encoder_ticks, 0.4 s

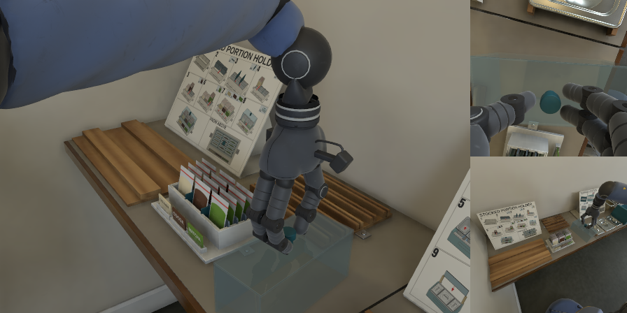R joints 153 40 -141 100 -82 42 -62, 698 -402 119, -1 0 -100, -97 -23 1, 31, tips 0 -27 177, 15 26 178, -15 26 178. Torso joints 278. Base. Camera 343 -853 518, 45 78 -44, 86 -50 -1
3792,2507,442,3191,1118,2531,1347,31,0,-27,177,15,26,178,-15,26,178,278,0,0,2048

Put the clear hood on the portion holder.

3791,2508,442,3190,1118,2530,1347,22,0,-22,177,15,22,178,-15,21,178,278,0,0,2048
